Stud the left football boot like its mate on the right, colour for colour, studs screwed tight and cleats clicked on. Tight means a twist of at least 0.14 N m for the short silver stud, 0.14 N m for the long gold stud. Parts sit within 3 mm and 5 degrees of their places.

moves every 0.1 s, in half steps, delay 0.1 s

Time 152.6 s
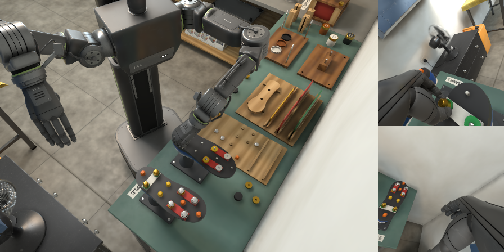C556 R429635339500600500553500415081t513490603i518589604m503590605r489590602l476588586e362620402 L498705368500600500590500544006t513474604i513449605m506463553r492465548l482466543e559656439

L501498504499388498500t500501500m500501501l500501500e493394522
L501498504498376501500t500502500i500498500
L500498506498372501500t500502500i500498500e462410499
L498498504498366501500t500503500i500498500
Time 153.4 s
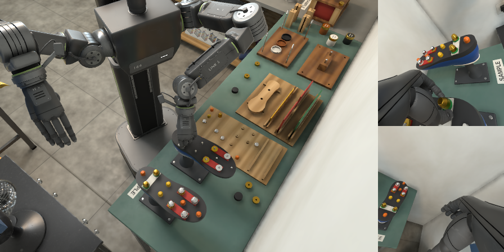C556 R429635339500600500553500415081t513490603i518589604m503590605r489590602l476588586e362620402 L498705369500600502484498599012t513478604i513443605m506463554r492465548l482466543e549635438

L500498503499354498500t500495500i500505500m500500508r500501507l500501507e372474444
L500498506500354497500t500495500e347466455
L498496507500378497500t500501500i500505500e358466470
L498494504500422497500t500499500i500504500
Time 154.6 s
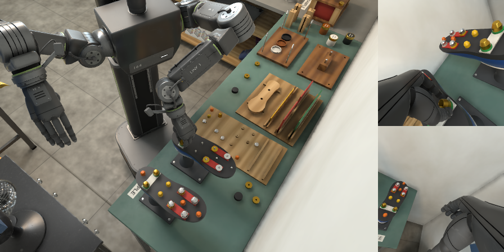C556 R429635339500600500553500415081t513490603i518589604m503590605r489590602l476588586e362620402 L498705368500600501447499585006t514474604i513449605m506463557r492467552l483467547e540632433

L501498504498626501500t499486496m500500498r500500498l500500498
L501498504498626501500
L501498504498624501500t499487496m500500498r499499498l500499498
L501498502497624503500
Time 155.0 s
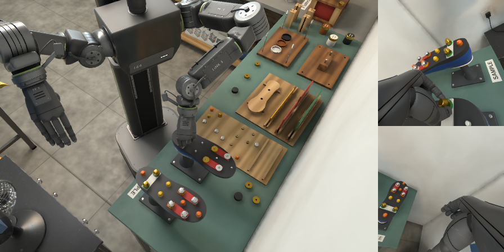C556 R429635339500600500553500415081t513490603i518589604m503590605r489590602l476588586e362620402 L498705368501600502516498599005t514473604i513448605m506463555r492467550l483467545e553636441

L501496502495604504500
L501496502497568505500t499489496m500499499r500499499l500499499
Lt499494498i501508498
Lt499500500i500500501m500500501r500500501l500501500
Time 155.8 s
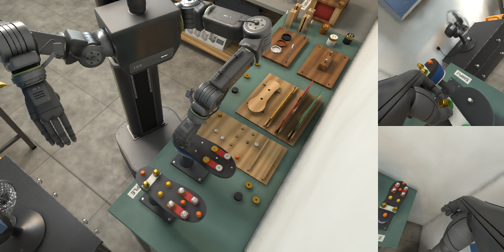C556 R429635339500600500553500415081t513490603i518589604m503590605r489590602l476588586e362620402 L498704368500600500573500569008t514475605i513446606m506463554r492466549l482467544e560649442

Lt499504500i500496500
Lt500502500
Lt499502500m500500503r500500502l501500501
Lm499500505l501500504
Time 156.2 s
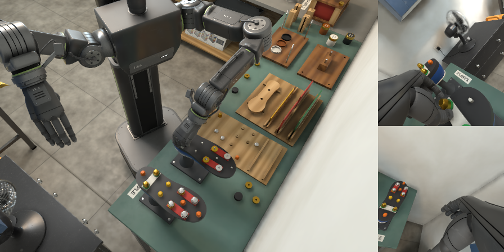C556 R429635339500600500553500415081t513490603i518589604m503590605r489590602l476588586e362620402 L498704368500600500573500569013t514478605i513442606m506463554r492466549l482467544e560649442

Li500501500m499500505r500499504
Lm500500502r500500503l500500502
Lm500500502r500500504l500500501
Lm500500502r500500502l500500501
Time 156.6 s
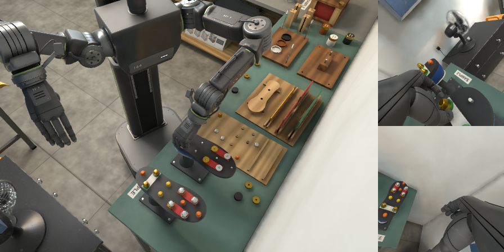C556 R429635339500600500553500415081t513490603i518589604m503590605r489590602l476588586e362620402 L498704368500600500573500569014t513479605i513442606m505463559r492466553l482467548e560649442

Lr500500502
Lm500500502l500500501
L501496504t500502500i500499499l500500501
L502478506t500503500i500498499l500500501e498482504
L507460515i500498500l500500501e503472513
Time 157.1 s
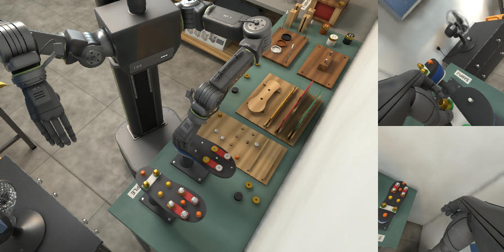C556 R429635339500600500553500415081t513490603i518589604m503590605r489590602l476588586e362620402 L498704368500600500573500569014t513479605i513442606m505464562r492466555l482467549e560649442

L524448540500498500500e523470538
L543448568e544476566
L561460592500496500500e557482591
L572476607e562494605
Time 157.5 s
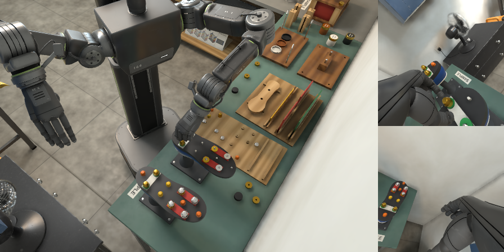C556 R429635339500600500553500415081t513490603i518589604m503590605r489590602l476588586e362620402 L501697373500600500572500569017t513482605i513440606m505463562r492466556l482467550e563644448

L575492615e561504616
L574504616502498499500e556514623
L571528613502496499500e548524623
L566552607
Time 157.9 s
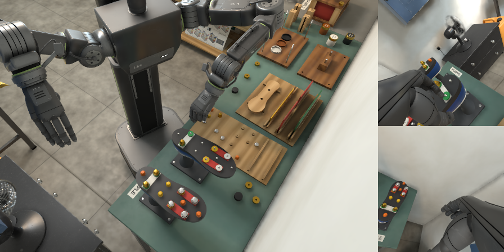C556 R429635339500600500553500415081t513490603i518589604m503590605r489590602l476588586e362620402 L513695391500600499571501571017t513482605i513440606m505463562r492466556l482467550e574644467

L562574599503496500500
L559588592
L555594588
L553596586502498499500
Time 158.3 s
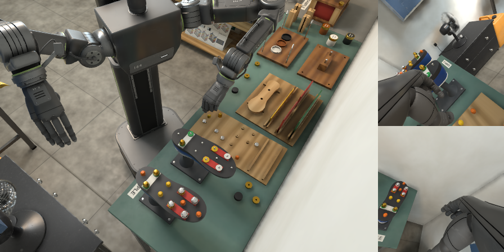C556 R429635339500600500553500415081t513490603i518589604m503590605r489590602l476588586e362620402 L524705407500600499569500572017t513482605i513440606m505463562r492466556l482467550e580651486

L552596585502496499500
L549594582500496500500
L544586573
L535576559500498500500
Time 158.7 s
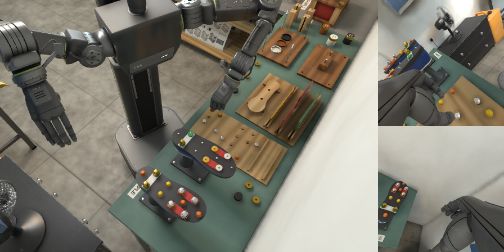C556 R429635339500600500553500415081t513490603i518589604m503590605r489590602l476588586e362620402 L533722421500600500568500574017t513482605i513440606m505463562r492466556l482467550e580661502

L528568545502498499500e495516536
L520562533
L514556522
L507550515
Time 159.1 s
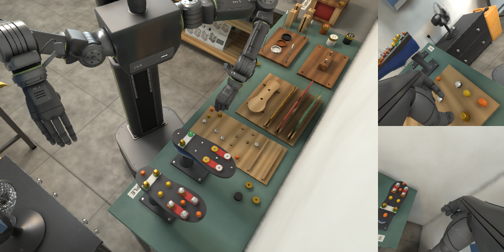C556 R429635339500600500553500415081t513490603i518589604m503590605r489590602l476588586e362620402 L538734429500600500567500574017t513482605i513440606m505463562r492466556l482467550e579665511

L504534507
L501516504
hold
hold
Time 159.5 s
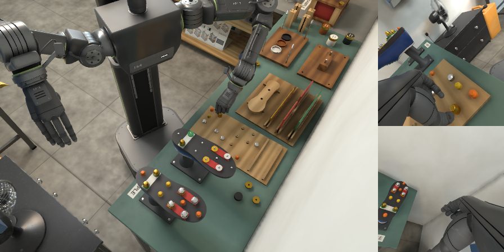C556 R429635339500600500553500415081t513490603i518589604m503590605r489590602l476588586e362620402 L539740431500600500567500574017t513482605i513440606m505463562r492466556l482467550e579666510

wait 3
L497500500
hold
hold
L500498500
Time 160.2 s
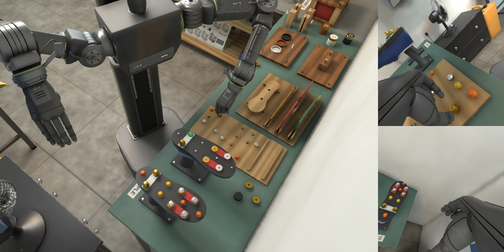C556 R429635339500600500553500415081t513490603i518589604m503590605r489590602l476588586e362620402 L539741431500600500567500574017t513482605i513440606m505463562r492466556l482467550e579667510

hold
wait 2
L498516501
L498530501
L498536501
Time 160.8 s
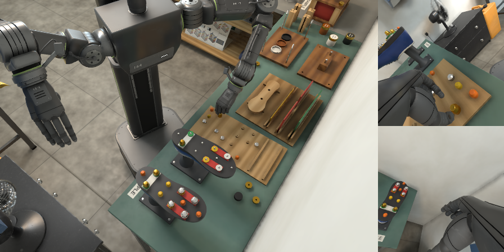C556 R429635339500600500553500415081t513490603i518589604m503590605r489590602l476588586e362620402 L539741431500600500567500574017t513482605i513440606m505463562r492466556l482467550e579667510

L498532501
L501528502
L500524503
L500516503
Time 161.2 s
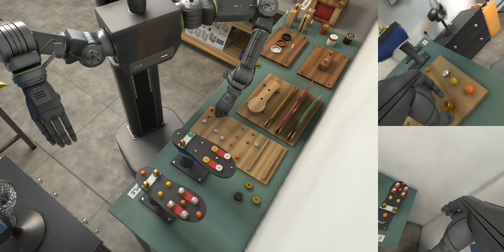C556 R429635339500600500553500415081t513490603i518589604m503590605r489590602l476588586e362620402 L539747430500600500567500574017t513482605i513440606m505463562r492466556l482467550e579668507

L498508501
hold
Lt500496500i500504500
Lt500494500i500506500
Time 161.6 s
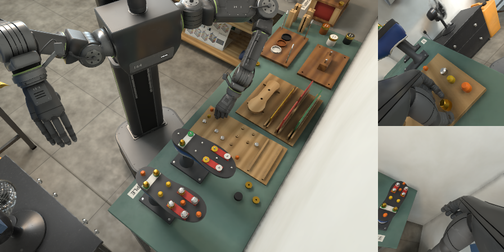C556 R429635339500600500553500415081t513490603i518589604m503590605r489590602l476588586e362620402 L539749430500600500567500574017t513482605i513440606m505463562r492466556l482467550e580669506

Li500506500
Lt500495500i500506500
Lt500496500i501506500
Lt500496500i501507500
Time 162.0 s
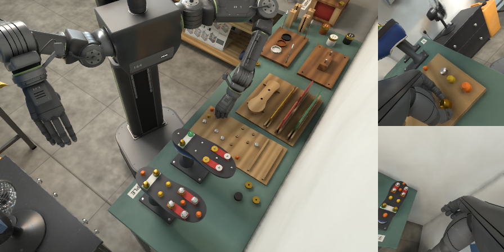C556 R429635339500600500553500415081t513490603i518589604m503590605r489590602l476588586e362620402 L539749430500600500567500574008t513476605i513447606m505463562r492466556l482467550e580669506

Lt500496499i501505498
Lt501494498i501507497m500500498r500500498l500500498
Lm500500497
Lt501490498i501508498r500500497l501500498
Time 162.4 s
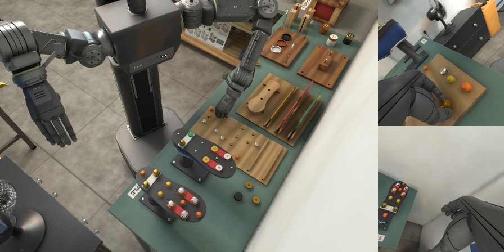C556 R429635339500600500553500415081t513490603i518589604m503590605r489590602l476588586e362620402 L539749430500600500567500574007t513475605i513449606m505463562r492466555l482467549e580669506

Lm500500497l501500498
hold
Lt500492498i501509498m500500497r500500498l500500498
hold
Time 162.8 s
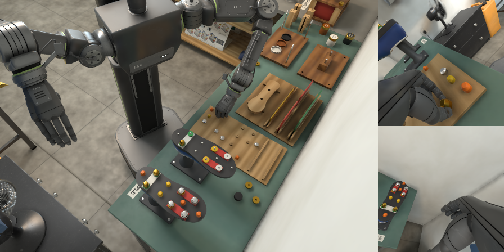C556 R429635339500600500553500415081t513490603i518589604m503590605r489590602l476588586e362620402 L539749430500600500567500574006t513474605i513449606m505463558r492466552l482467547e580669506

hold
L502478499500498500500
L502452493500496500500t501492498r500499499l500499499
L504424478500490500500
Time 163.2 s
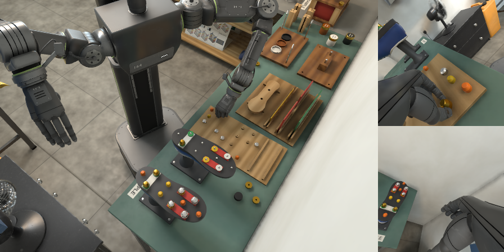C556 R429635339500600500553500415081t513490603i518589604m503590605r489590602l476588586e362620402 L539748430500600500567500574006t513475605i513449606m505463556r492466551l482467545e580669507

L505410464500484500500e502472499
L506422461500472500500e503476492
L505444466500462500500e502480493
L505462469500454500500
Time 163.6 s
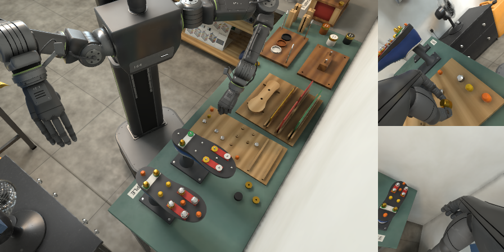C556 R429635339500600500553500415081t513490603i518589604m503590605r489590602l476588586e362620402 L540735425500600500560500580006t513475605i513449606m505463556r492465550l482466545e579665508

L505466469498452501500
L507464462497450500500
L509460452497450500500
L509456447500450500500
